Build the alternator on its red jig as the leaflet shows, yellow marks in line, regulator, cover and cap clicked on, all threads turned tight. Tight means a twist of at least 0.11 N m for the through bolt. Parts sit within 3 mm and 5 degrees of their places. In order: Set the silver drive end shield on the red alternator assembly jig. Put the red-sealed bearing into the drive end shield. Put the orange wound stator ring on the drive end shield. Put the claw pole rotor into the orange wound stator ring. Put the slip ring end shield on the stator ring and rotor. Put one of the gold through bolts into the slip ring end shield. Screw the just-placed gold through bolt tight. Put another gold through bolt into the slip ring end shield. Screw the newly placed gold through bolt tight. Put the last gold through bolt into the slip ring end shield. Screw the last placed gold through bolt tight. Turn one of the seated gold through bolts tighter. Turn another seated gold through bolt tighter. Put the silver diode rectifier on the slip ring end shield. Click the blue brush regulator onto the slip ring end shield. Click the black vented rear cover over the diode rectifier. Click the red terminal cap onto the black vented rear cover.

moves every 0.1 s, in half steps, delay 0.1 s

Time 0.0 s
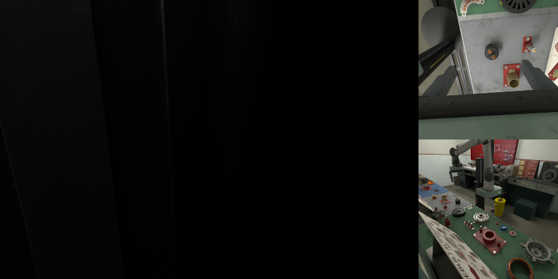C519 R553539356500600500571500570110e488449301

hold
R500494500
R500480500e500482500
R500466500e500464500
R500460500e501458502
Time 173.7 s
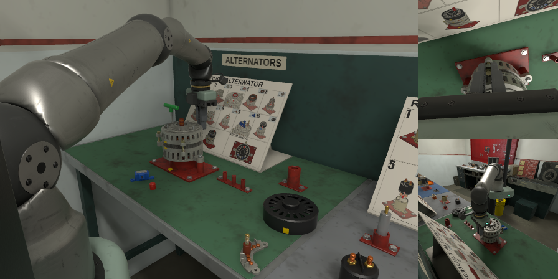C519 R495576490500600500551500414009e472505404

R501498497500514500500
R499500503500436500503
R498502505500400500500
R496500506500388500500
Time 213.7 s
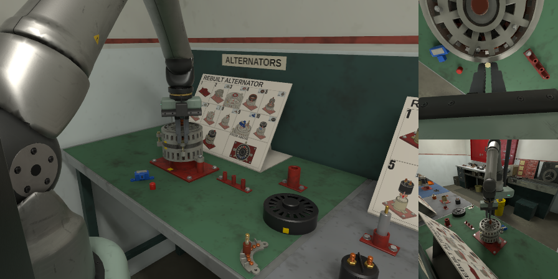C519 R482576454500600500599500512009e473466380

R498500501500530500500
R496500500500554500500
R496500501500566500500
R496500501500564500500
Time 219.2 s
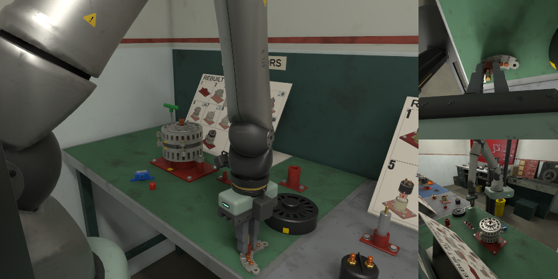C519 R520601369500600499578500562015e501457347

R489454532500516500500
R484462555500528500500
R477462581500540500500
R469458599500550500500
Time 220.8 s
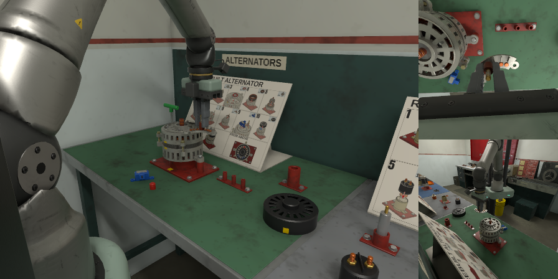C519 R495561453500600499570499429015e467461376

R468468608502554499500
R471480603502552499500
R474500585502542499500
R482520560503530501500
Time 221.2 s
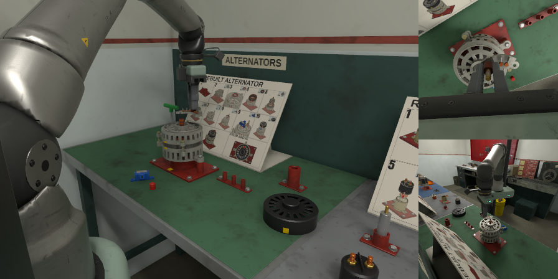C519 R488555476501600499536499407015e463475390

R491536533503516501500
R499540513500506500500
R500526504500502500500
hold
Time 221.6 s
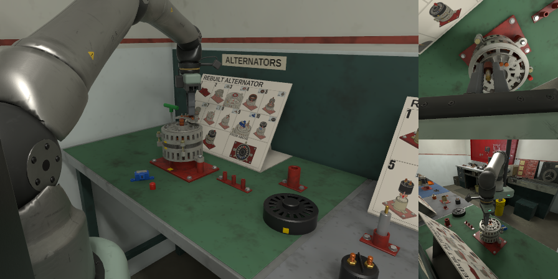C519 R486563483500600499526499403015e462486397

hold
hold
R502500499
R502504499
R503508501502502499500
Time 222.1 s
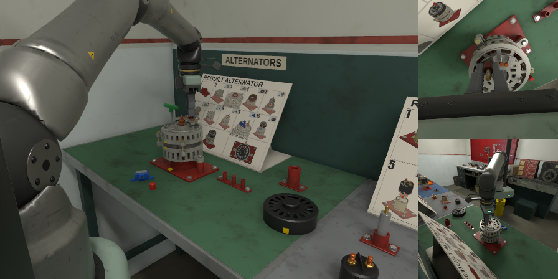C519 R486563483500600500526500403015e462486397

R503512501
R502510499
R500510500
R500510500
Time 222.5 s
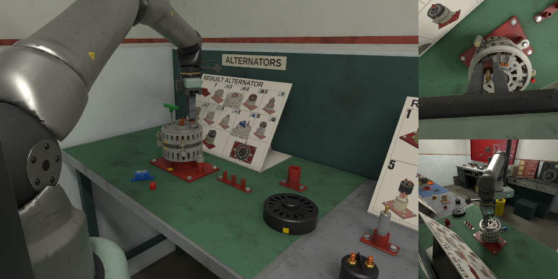C519 R487565483500600500525500403015e462487398

R500512500
R500510500
R500506500
hold
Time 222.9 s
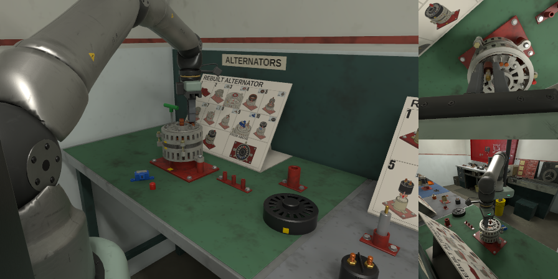C519 R487568483500600501525500403015e462487398

hold
R500500500
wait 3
R500500500500500500521
hold
hold
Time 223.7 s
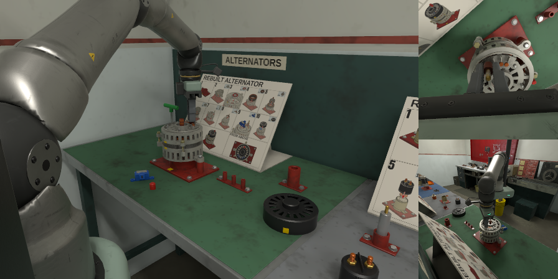C519 R487568483500600501525500403030e462487398

hold
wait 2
R500476500
R500450500
R497438499
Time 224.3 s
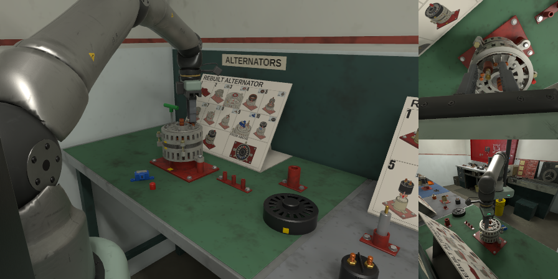C519 R487566483500600500525500403036e462487398

R494442496500500500524
R482464486
R465490475
R444516459
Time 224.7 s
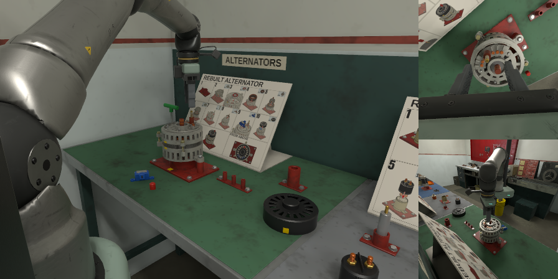C519 R485554481500600501525501403060e461481395

R428534446
R418544437
R416552436498502501500
R418564437
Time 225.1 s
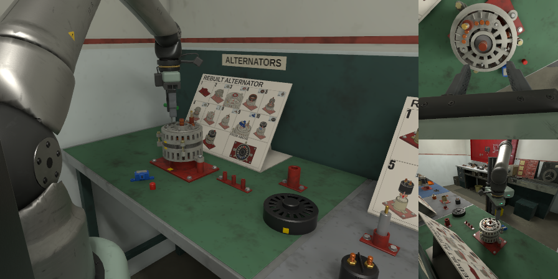C519 R470561470500600501525501403060e452470387

R422574442
R431578447
R440578454
R455566466
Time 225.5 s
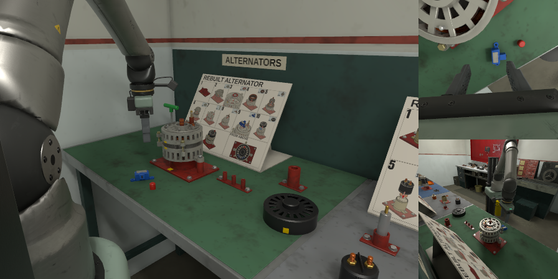C519 R451579456500600500524500403060e442467383

R470544477
R487522488
hold
hold
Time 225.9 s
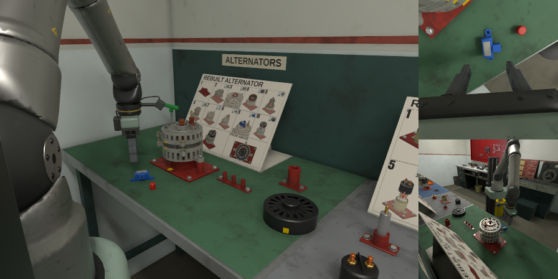C519 R446587451500600500524500403060e439468384

hold
R498522501500500500475
R498544501
R500550500
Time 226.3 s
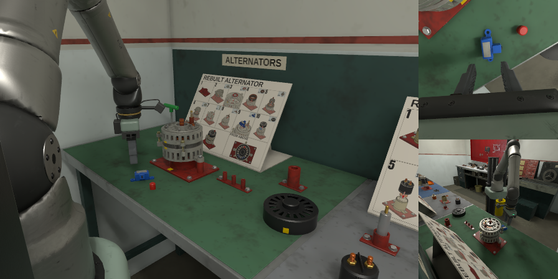C519 R446591451500600500524500403035e439469385

R500546500
R500542500
R500534500
R500518500
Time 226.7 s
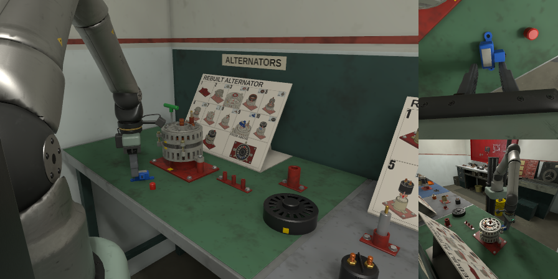C519 R446601451500600500524500403035e439475390

R500506500
hold
R500500500500500500466
hold
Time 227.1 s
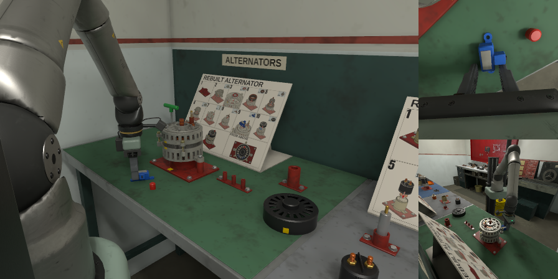C519 R445602451500600500524500403029e439476391

hold
hold
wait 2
R502472499500498500500
R504442500500494500500
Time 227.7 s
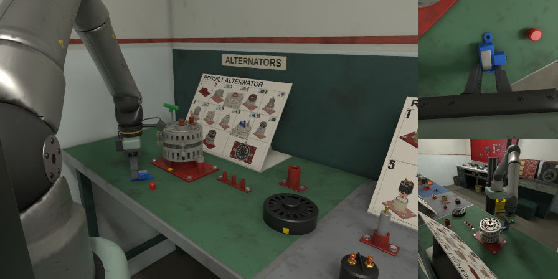C519 R445602451500600500524500403021e439476391

R510416505500480500500
R516402509500468500500
R521392511500460500500
R523392510498452501500
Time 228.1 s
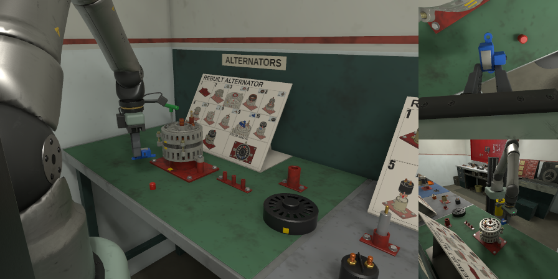C519 R448582453500600500541500409021e442467384

R528404513498440501500
R536424516500430500500
R541452519500422500500
R542472520500416500500
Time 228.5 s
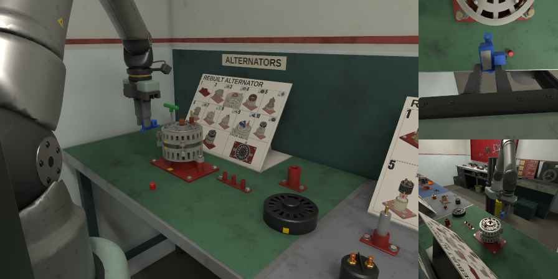C519 R455562456500600500580500440021e449460377

R544484520500414500500
R546486521500412500500
R546484521500410500500
R545484522500410500500
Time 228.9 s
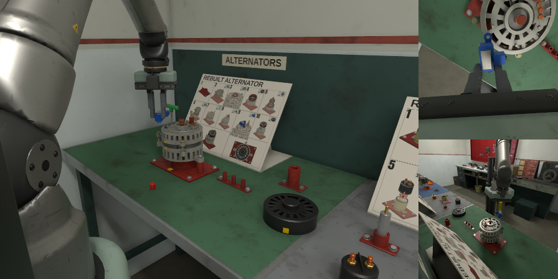C519 R465558460500600500600500503021e458461378

R541486519502416499500
R538492516502424499500
R528506513500442500500
R519524510500460500500
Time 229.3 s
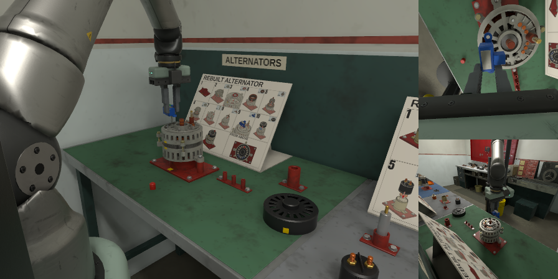C519 R475557464500600500578500563021e468465380

R510536505500478500500
R503538501e512514510
R501524502
hold
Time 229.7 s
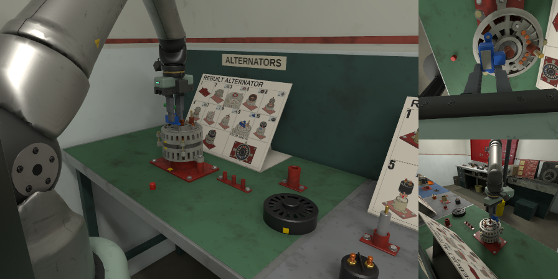C519 R476563465500600500571500570021e471468382

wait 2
R500500500
R499504498500498500500
R500510500
R500512500
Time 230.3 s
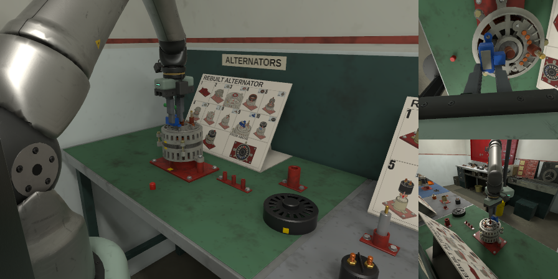C519 R476564465500600500571500571021e471468383

R500510500
R500510500
R500510500
R500510500
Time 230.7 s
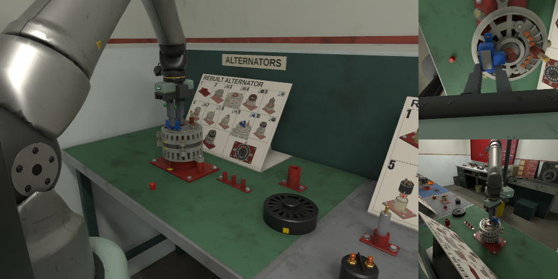C519 R476566465500600500571500571021e471469384

R500510500
hold
R500500500
hold
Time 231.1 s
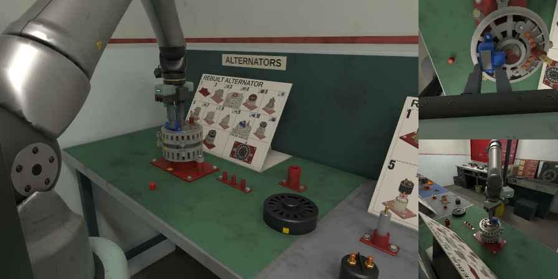C519 R476568465500600500571500571021e471470384

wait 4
R500506500
R500512500
R499516498
R499520498499500498500
R499522498
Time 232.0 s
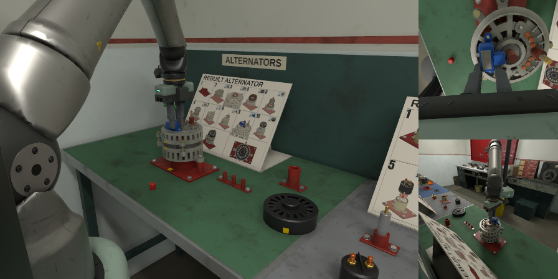C519 R476568465500600501571500571021e471470384

R500524500
hold
R500522500
R500516500
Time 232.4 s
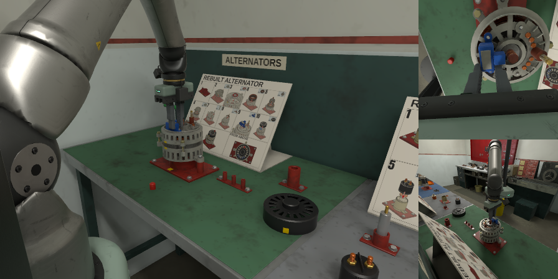C519 R476568465500600501571499571021e471470384

R500508500
R500500500
R500496500
R500494500
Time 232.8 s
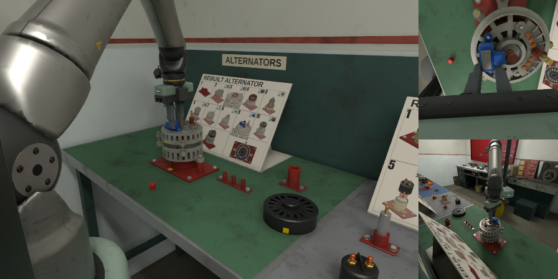C519 R476568465500600501571500571021e471470384

hold
hold
R500500500500500500500
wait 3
R500500500500500500513
hold
hold
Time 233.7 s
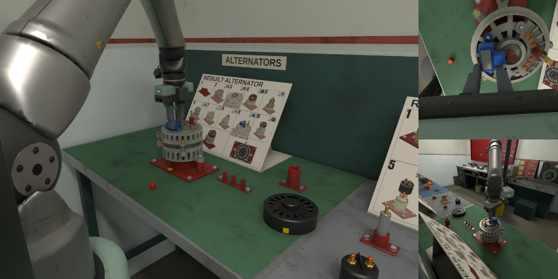C519 R476568465500600501571499571034e471469384

hold
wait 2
R501474497
R506450493498500501540
R521454481500502500540
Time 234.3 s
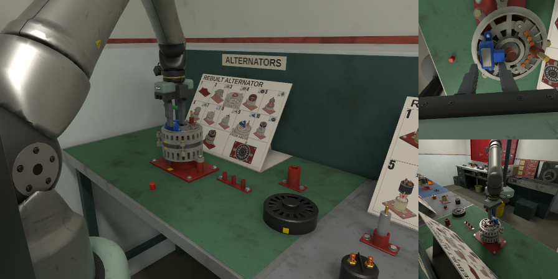C519 R476564465500600501571500571037e471469383

R537476469500504500538
R553496454500506500500
R562512444500506500500
R573524434498508501500
